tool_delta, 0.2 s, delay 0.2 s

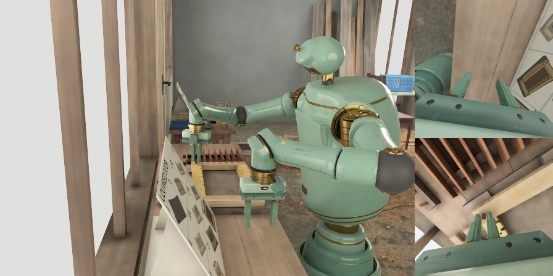R -37 491 1436, -1 100 -1, 96 1 -28, 13. L 149 469 868, 0 100 0, -100 0 -7, 56. Base. Camera 553, 1 27 96, 100 -2 0

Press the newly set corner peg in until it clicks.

R500500488 L500500500500500500500
